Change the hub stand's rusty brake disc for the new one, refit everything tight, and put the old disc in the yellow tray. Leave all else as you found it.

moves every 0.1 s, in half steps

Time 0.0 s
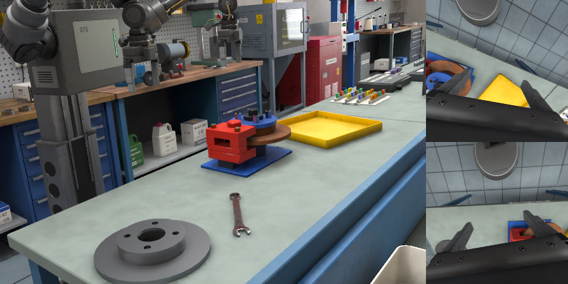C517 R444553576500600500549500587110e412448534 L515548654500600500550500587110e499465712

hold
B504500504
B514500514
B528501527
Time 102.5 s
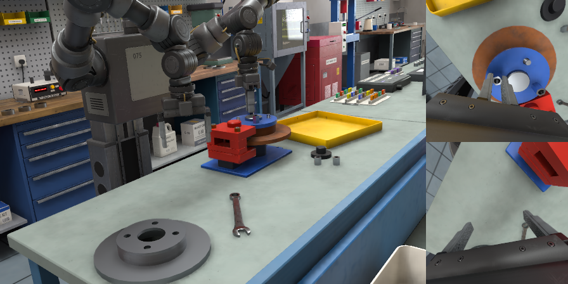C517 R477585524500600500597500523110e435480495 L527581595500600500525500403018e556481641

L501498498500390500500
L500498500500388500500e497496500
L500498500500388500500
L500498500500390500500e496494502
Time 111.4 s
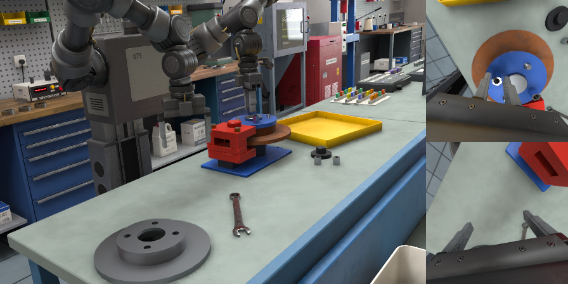C517 R477585524500600500597500523110e435480495 L527581595500600500520500402028e555480641

L500498500500612500500e502500501
L500500500500610500500
L499500502500612500500e502500501
L500500500500612500500
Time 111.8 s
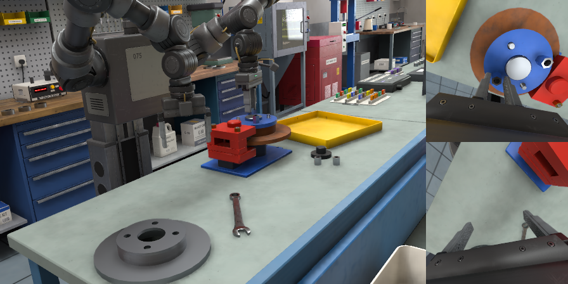C517 R477585524500600500597500523110e435480495 L527581595500600500442500419028e556481641

L500500500499612502500e502500501
L500500500499612502500
L500500500498612499500
L499500502498610499500e500502500
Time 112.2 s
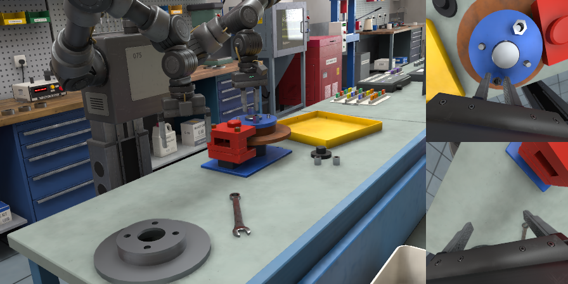C517 R477585524500600500597500523110e435480495 L527581595500600500401500489028e556481641

L500500500500610500500
L500500500500612500500
L500500500500614500500e500502500
L500500500500612500500
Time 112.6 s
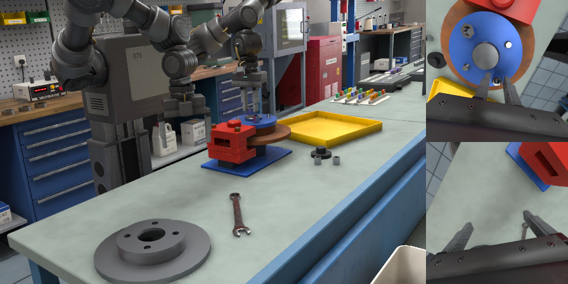C517 R477585524500600500597500523110e435480495 L527581595500600500425500567028e557482641

L500500500500610500500
L500500500500610500500e502500501
L500500500500610500500
L500498500500600500500
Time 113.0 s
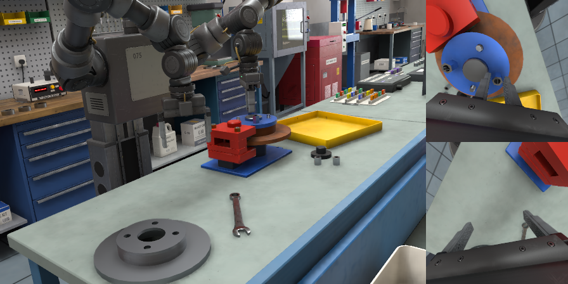C517 R477585524500600500597500523110e435480495 L527581595500600500497500600028e557482641

L500500500500586500500e500500503
L500500500500552500500
L499500502500518500500
hold
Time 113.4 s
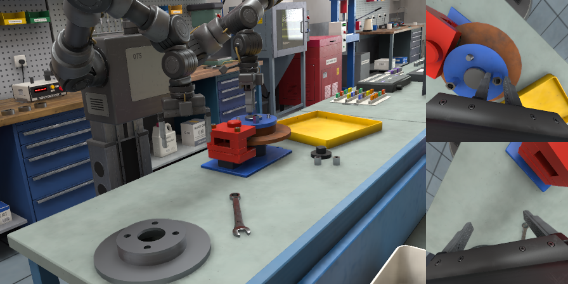C517 R477585524500600500597500523110e435480495 L527581595500600500529500596028e557482642

L500500500500500500482
hold
hold
hold
hold
L500500500500500500492
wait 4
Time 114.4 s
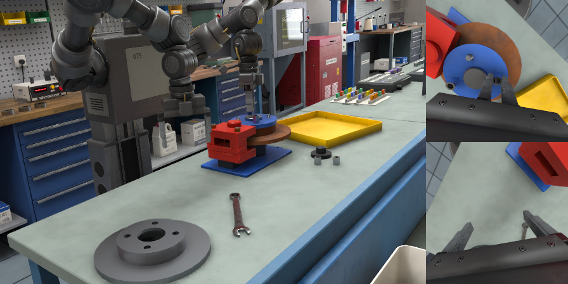C517 R477585524500600500597500523110e435480495 L527581595500600500529500596018e557483642

L500500500500464500500
L500500500500426500500
L500500500500404500500e498496499
L498500499500394500500
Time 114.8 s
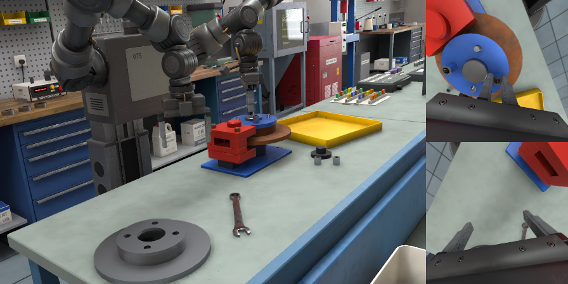C517 R477585524500600500597500523110e435480495 L527581595500600500483500599018e557482642

L498500499500390500500
L498500499500388500500e497496500
L498500499500388500500
L498500499500390500500
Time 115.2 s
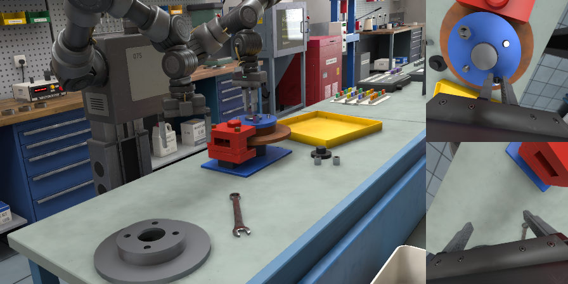C517 R477585524500600500597500523110e435480495 L527581595500600500416500555018e556482641

L500500500500388500500e497496500
L500500500500388500500
L500500500500388500500
L501500498500390500500e498496499
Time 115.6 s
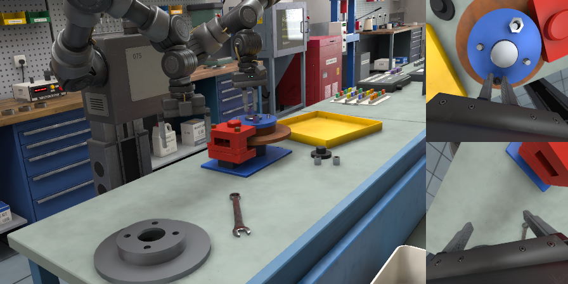C517 R477585524500600500597500523110e435480495 L527581595500600500403500475018e556482642

L501500498500388500500
L501500498500388500500e497494500
L501500498500388500500
L501500498500390500500
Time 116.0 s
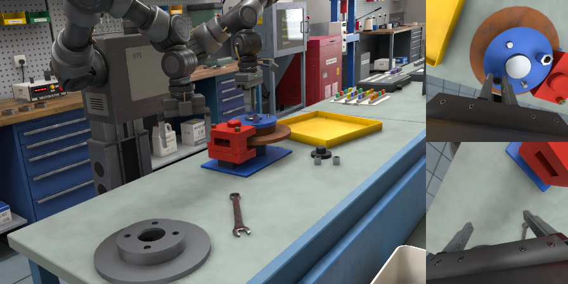C517 R477585524500600500597500523110e435480495 L527581595500600500454500411018e555481641

L501500498500390500500e497496500
L500500500500390500500
L500500500500388500500
L500500500500388500500e497496500
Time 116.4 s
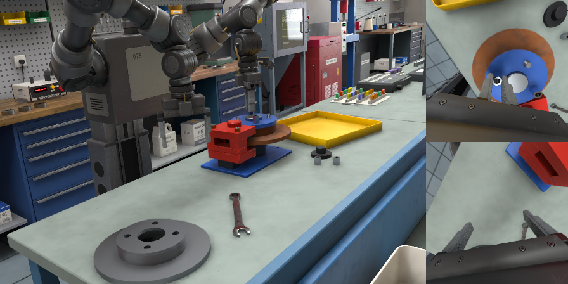C517 R477585524500600500597500523110e435480495 L527581595500600500534500406018e555480641

L500498500500388500500
L500500500500390500500
L500500500500388500500e498496499
L500498500500390500500
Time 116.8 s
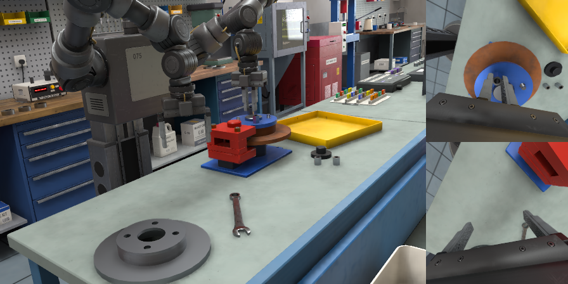C517 R477585524500600500597500523110e435480495 L527581595500600500593500463018e555480641

L500498500500398500500
L500500500500414500510e497496500
L500500500500450500500
L500498500500482500500
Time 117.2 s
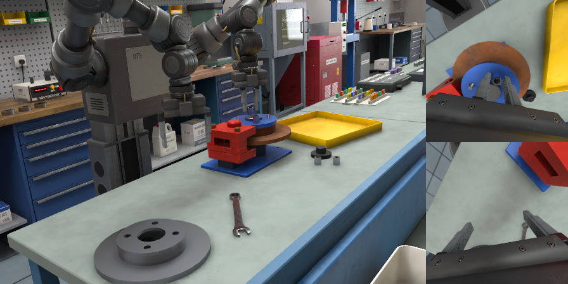C517 R477585524500600500597500523110e435480495 L527581595500600500598500522028e554479641

hold
L500500500500506500500
L500500500500536500500
L500500500500572500500
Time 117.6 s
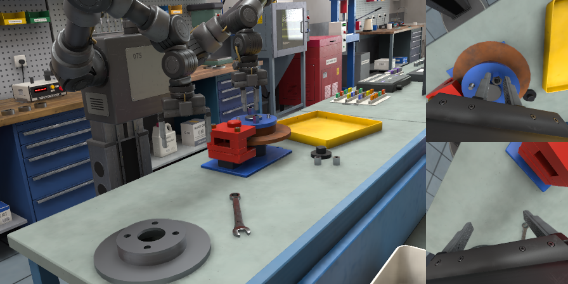C517 R477585524500600500597500523110e435480495 L527580595500600500599500513028e554479641

L500500500500596500500e502500501
L500500500500606500500
L499500502500610500500
L499500502500610500500e500502500
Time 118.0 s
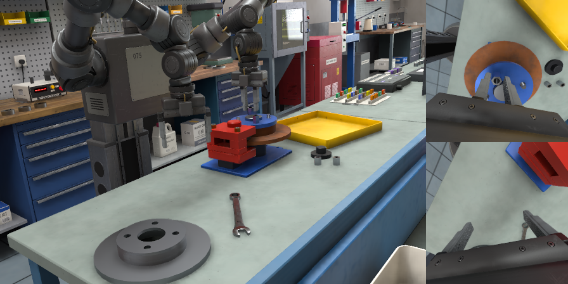C517 R477585524500600500597500523110e435480495 L527580595500600500581500441028e555480641

L500500500500612500500
L500500500500612500500e500500500
L500500500500612500500
L500500500500612500500
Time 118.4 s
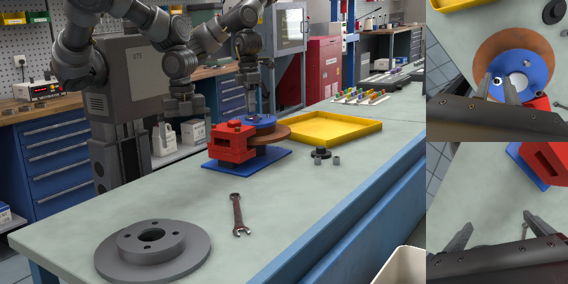C517 R477585524500600500597500523110e435480495 L527581595500600500510500401028e555480641

L500500500500610500500e500500497
L500500500498610499500
L500498500497612500500
L500500500500612500500e502502501
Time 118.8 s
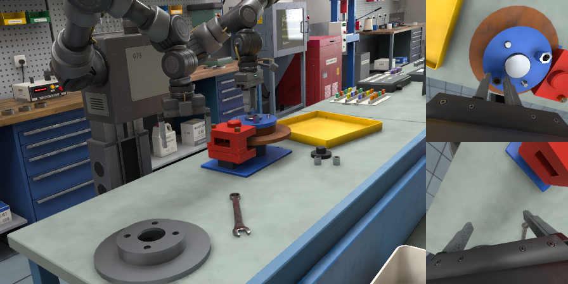C517 R477585524500600500597500523110e435480495 L527580595500600500433500425028e556481642

L500500500500612500500
L498500499500612500500e500500500
L498500499500612500500
L500500500500610500500
